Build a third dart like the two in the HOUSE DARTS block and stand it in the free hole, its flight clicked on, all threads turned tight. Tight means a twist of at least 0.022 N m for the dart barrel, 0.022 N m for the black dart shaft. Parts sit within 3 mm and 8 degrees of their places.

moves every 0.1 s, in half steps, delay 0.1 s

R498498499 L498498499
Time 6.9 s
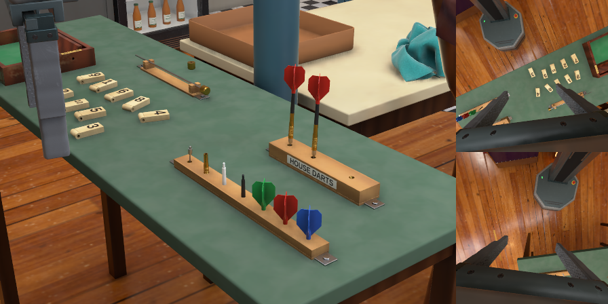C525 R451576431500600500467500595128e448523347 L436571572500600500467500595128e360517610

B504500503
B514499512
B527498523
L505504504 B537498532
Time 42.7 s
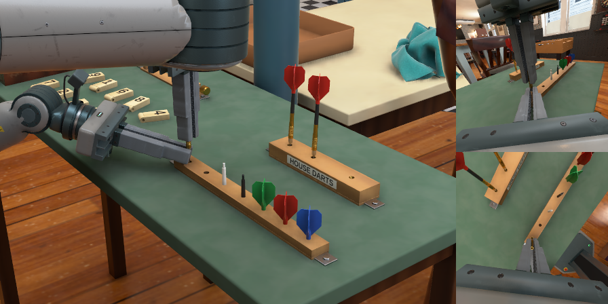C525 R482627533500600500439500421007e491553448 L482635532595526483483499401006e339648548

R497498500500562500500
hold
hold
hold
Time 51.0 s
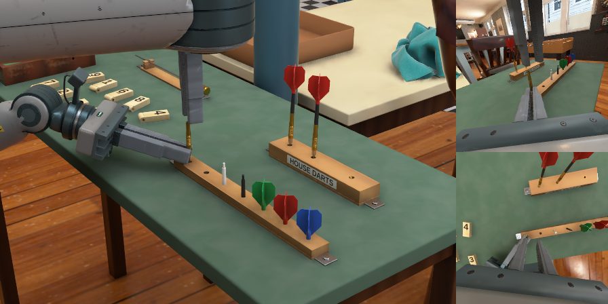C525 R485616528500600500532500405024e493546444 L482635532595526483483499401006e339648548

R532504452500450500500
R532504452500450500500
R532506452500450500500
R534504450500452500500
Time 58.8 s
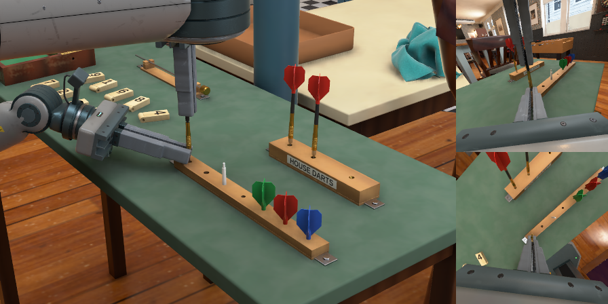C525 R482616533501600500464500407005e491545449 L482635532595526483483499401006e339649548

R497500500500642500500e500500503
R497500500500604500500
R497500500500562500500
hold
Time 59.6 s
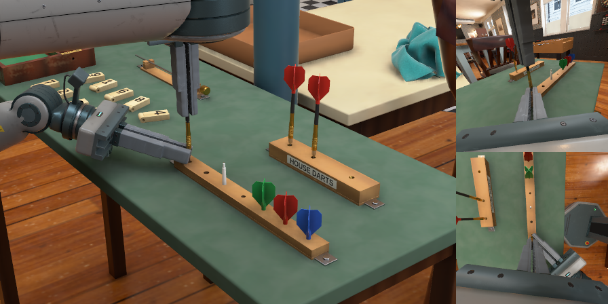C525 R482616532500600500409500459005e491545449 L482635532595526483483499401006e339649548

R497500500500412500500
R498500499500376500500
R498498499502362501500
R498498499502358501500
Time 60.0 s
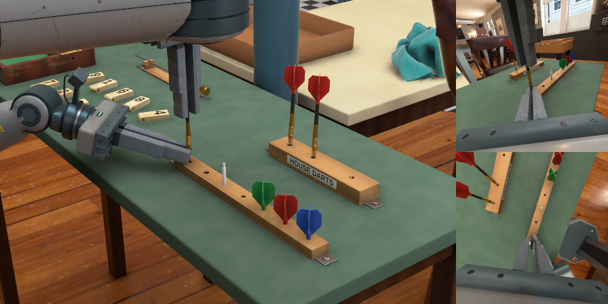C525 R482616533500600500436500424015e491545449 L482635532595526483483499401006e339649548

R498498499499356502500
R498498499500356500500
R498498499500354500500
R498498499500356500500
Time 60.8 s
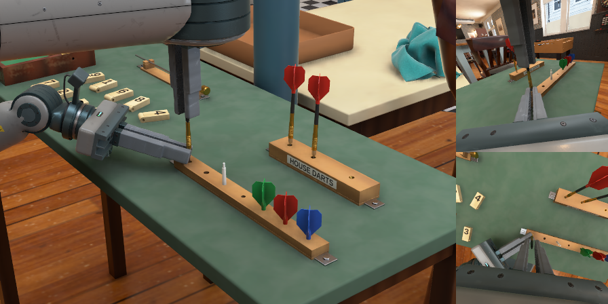C525 R482616533500600500576500435015e491545448 L482635532595526483483499401006e339649548

R500498500500356500500
R497498500500354500500
R497498500500354500500
R498498499500356500500
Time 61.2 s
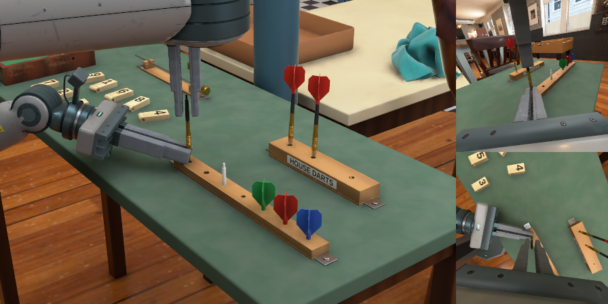C525 R482616533500600500600500507015e491546449 L482635532595526483483499401006e339649548

R498498499499356502500e500496503
R498498499499356502500
R498498499499356502500
R498498499500356500500
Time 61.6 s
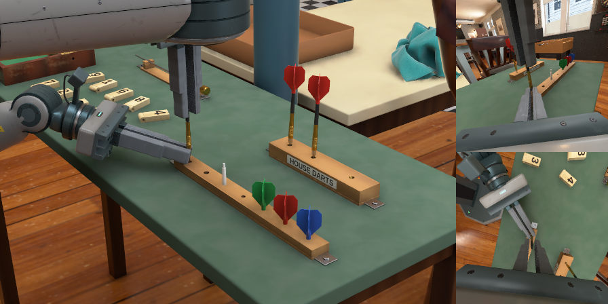C525 R482616533500600500566500575015e491545449 L482635532595526483483499401006e339649548

R498498499500356500500
R498498499500356500500
R498498499499354502500
R498498499499354502500
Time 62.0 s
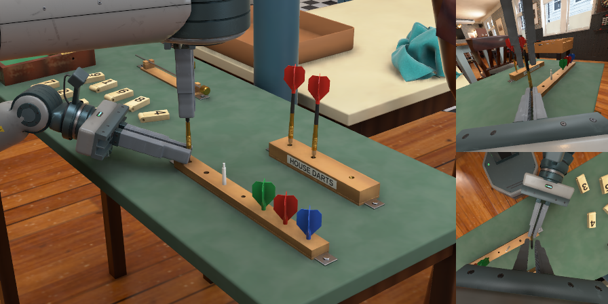C525 R482616533500600500494500600015e491545448 L482635532595526483483499401006e339649548

R498498499499356502500
R498498499500356500500
R498498499500356500500
R498498499500356500500
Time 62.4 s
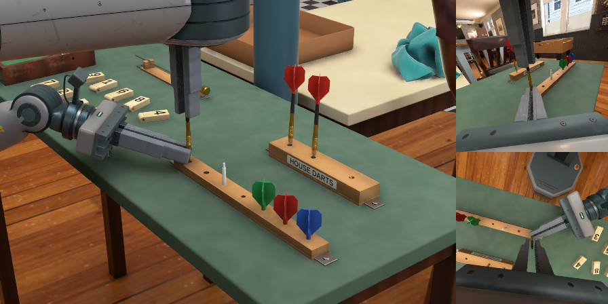C525 R482616533500600500425500566015e491545449 L482635532595526483483499401006e339649548

R498498499500362500500
R497498500500398500500
hold
hold
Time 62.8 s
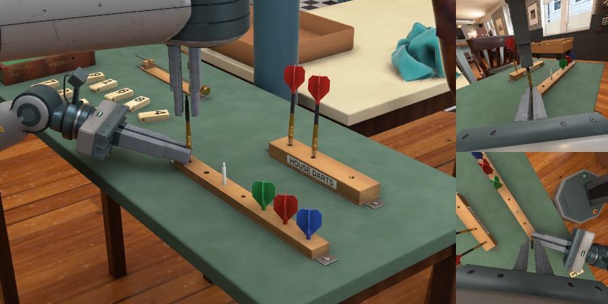C525 R482616533500600500400500502015e491546449 L482635532595526483483499401006e339649548

R498498499
hold
hold
R498498499500508500485
R498498499500524500500
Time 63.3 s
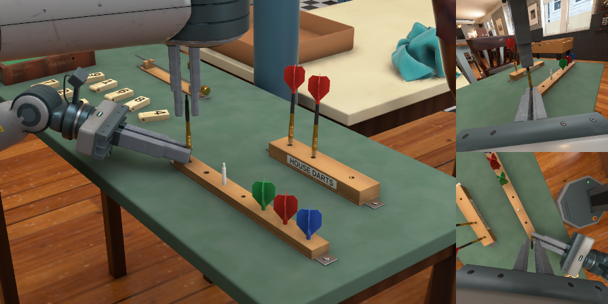C525 R482616533500600500400500499015e491546449 L482635532595526483483499401006e339649548

R498498499500562500500
R498500499500602500500e500496503
R498500499501630498500
R498498499501644498500
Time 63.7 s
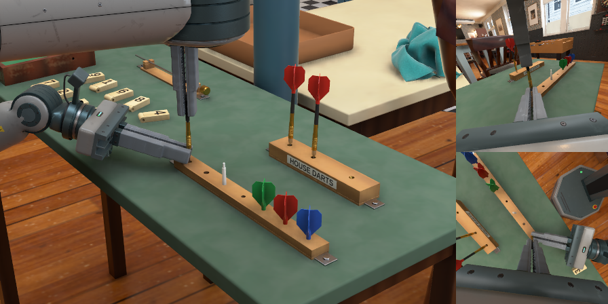C525 R482616533500600500403500524005e491546449 L482635532595526483483499401006e339649548

R498500499501650498500
R498500499500652500500
R498500499500652500500
R498498499500652500500
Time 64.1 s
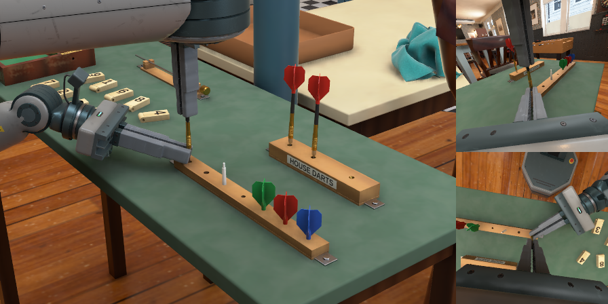C525 R482616533500600500449500586005e491545449 L482635532595526483483499401006e339649548

R498498499501652498500
R497500500501652498500
R497500500501654498500
R497498500503654500500
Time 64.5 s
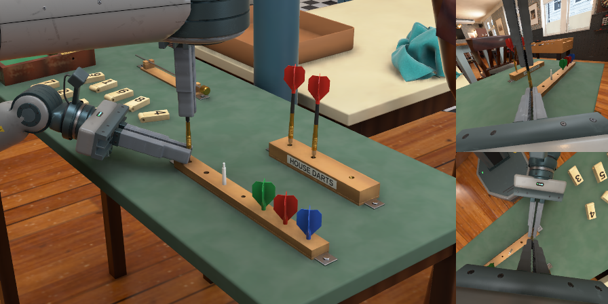C525 R482616533500600499529501596005e491545449 L482635532595526483483499401006e339649548

R497498500503654500500
R497500500503652500500e501498498
R497500500501652498500
R497498500501652498500
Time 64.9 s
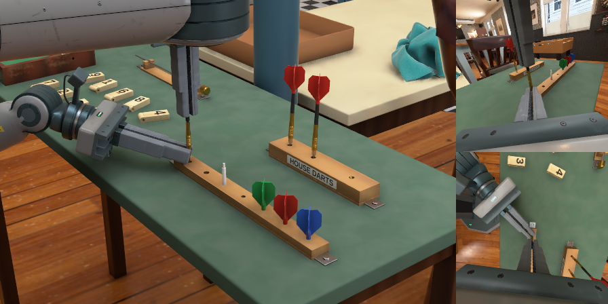C525 R482616533500600499594500534005e491545449 L482635532595526483483499401006e339649548

R497498500501652498500
R498498499501652498500
R498498499503652500500
R498498499501654498500
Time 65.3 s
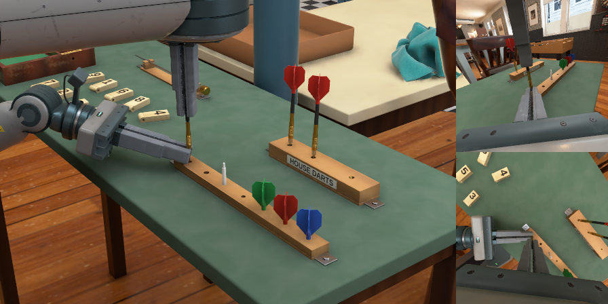C525 R482616533500600499593500464005e491545449 L482635532595526483483499401006e339649548

R500498500501654498500
R500500500501654498500
R500498500501652498500
R498498499501652498500
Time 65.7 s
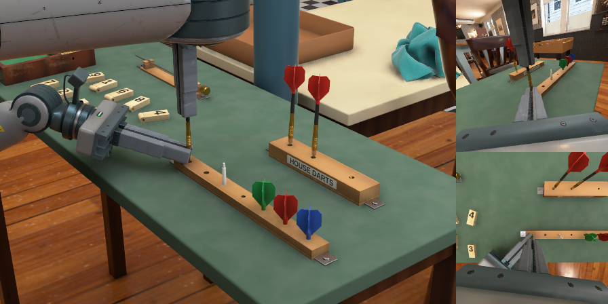C525 R482616533500600500536500407005e491545449 L482635532595526483483499401006e339649548

R498498499501652498500
R498500499501652498500
R498498499501652498500e501496506
R498498499501646498500
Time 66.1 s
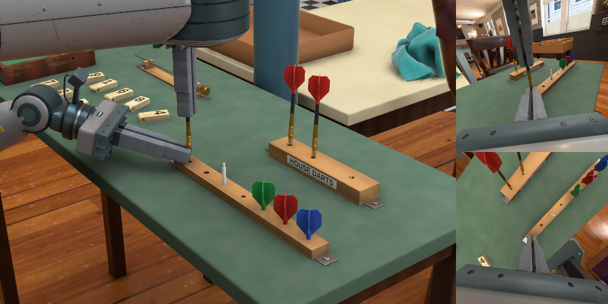C525 R482616533500600500456500410005e491546448 L482635532595526483483499401006e339649548

R498498499500608500500
hold
R498498499500526500500
hold
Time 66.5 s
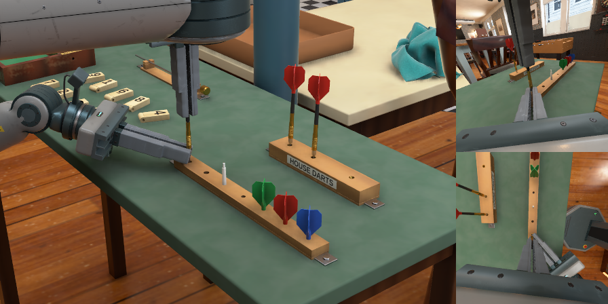C525 R482616533500600500411500454005e491545448 L482635532595526483483499401006e339649548

hold
hold
R498498499500454500510
R498498499500408500500
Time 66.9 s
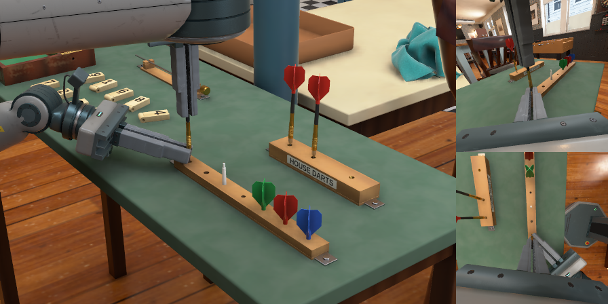C525 R482616533500600500410500457005e491545448 L482635532595526483483499401006e339649548

R498498499500368500500
R498500499500354500500
R498500499500348500500
R498500499500346500500
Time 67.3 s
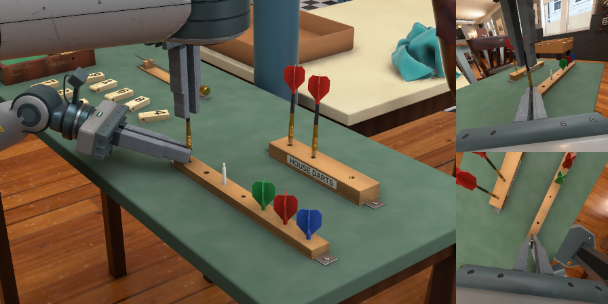C525 R482616533500600500455500411015e491545448 L482635532595526483483499401006e339649548

R498498499500346500500
R498498499500346500500
R498498499500346500500
R498498499500344500500
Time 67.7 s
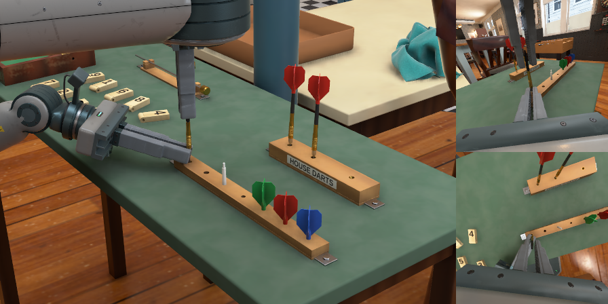C525 R482616533500600500526500404015e491545448 L482635532595526483483499401006e339649548

R498498499500344500500
R498498499500344500500
R498498499500346500500
R500498500500346500500
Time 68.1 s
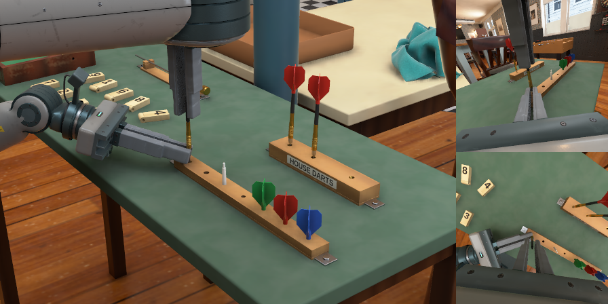C525 R482616533500600500589500455015e491546448 L482635532595526483483499401006e339649548

R500498500500346500500
R498498499500346500500
R497498500497346500500
R497498500497346500500e498494506
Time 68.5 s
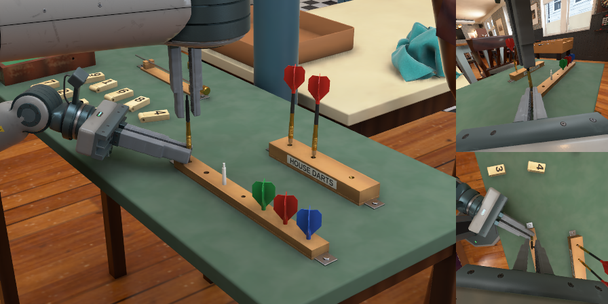C525 R482616533500600500593500536015e491546448 L482635532595526483483499401006e339649548

R497498500499344502500
R498498499500344500500
R498498499500344500500
R500498497500346500500
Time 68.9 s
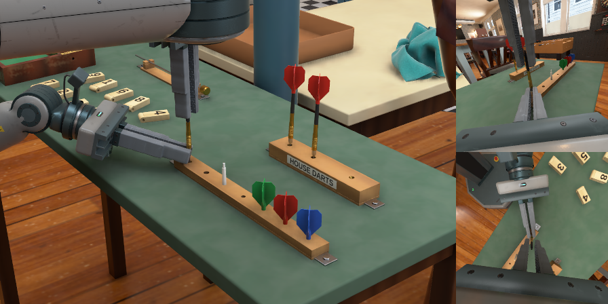C525 R482616533500600500525500597015e491545449 L482635532595526483483499401006e339649548

R498498499499346502500
R498498499499346502500
R498498499499346502500
R498498499500346500500
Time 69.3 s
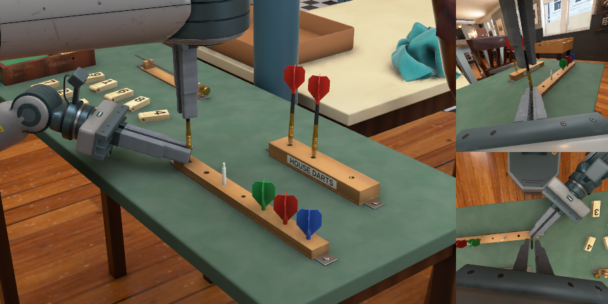C525 R482616533500600500454500589015e491545449 L482635532595526483483499401006e339649548

R498498499500346500500
R498498499500352500500
R498498499500392500500
R498498499500436500500
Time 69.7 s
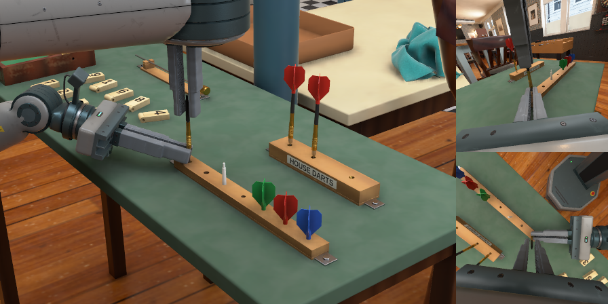C525 R482616533500600500404500527015e491546449 L482635532595526483483499401006e339649548

hold
hold
hold
hold
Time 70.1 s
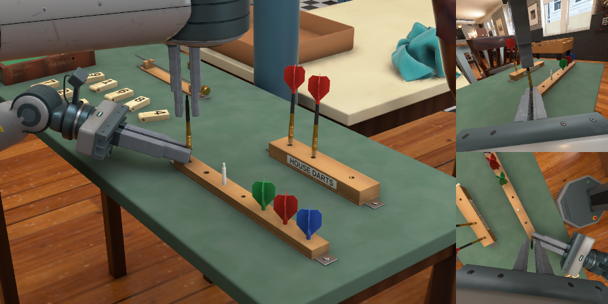C525 R482616533500600500400500499015e491546449 L482635532595526483483499401006e339649548

R498498499500510500485
R498498499500524500500
R498498499500562500500
R498498499500600500500
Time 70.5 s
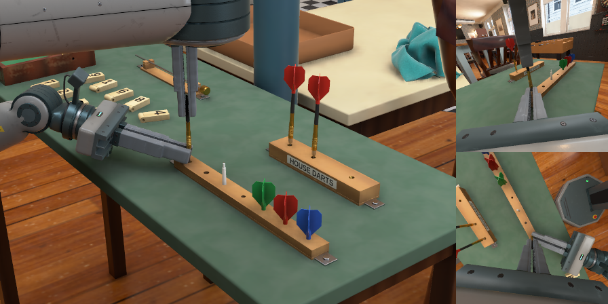C525 R482616533500600500400500503005e491546449 L482635532595526483483499401006e339649548

R498498499501630498500e500496503
R498498499501646498500
R498498499501650498500
R498498499500652500500
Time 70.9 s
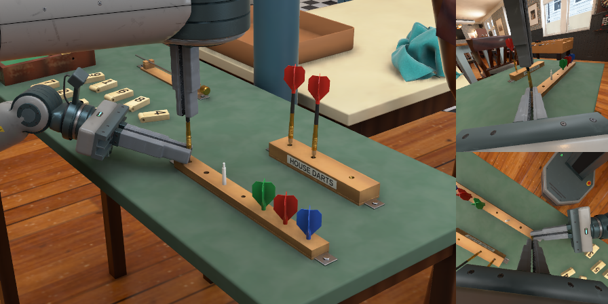C525 R482616533500600500419500559005e491545449 L482635532595526483483499401006e339649548

R498498499500652500500
R497498500500654500500
R497498500501654498500
R497498500501652498500
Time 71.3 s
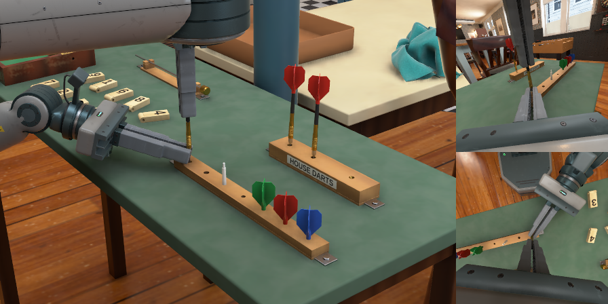C525 R482616533500600500488500599005e491545449 L482635532595526483483499401006e339649548

R497498500501652498500
R497498500503652500500
R497498500503652500500e501498498
R498498499503652500500
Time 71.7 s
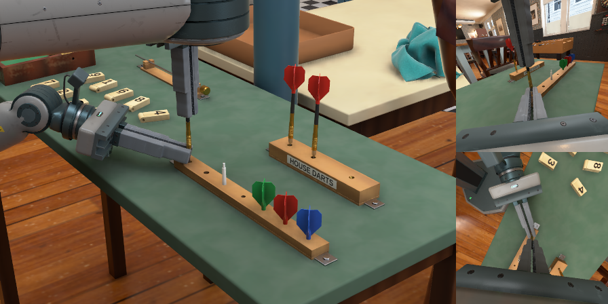C525 R482616533500600499573500569005e491545449 L482635532595526483483499401006e339649548

R498498499503652500500 L498498499
R498498499501654498500
R497498500501654498500
R497498500501654498500
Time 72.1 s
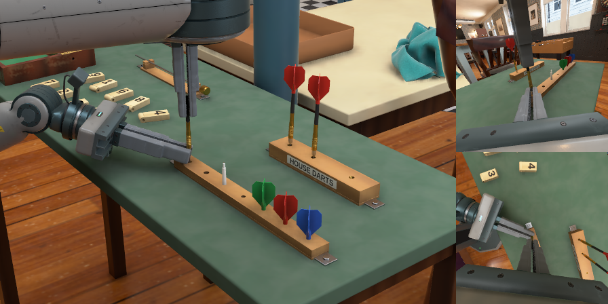C525 R482616533500600500600500504005e491545449 L482635532595526483483499401006e339649548

R497498500501652498500
R498498499501652498500
R498498499501652498500
R498498499501652498500
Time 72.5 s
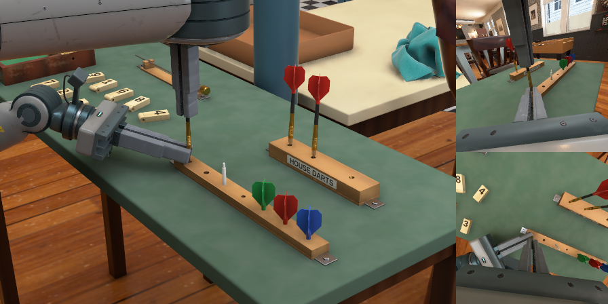C525 R482616533500600499570500429005e491545449 L482635532595526483483499401006e339649547

R498498499501652498500
R498498499501654498500e500498503
R498498499501654498500
R498498499501654498500
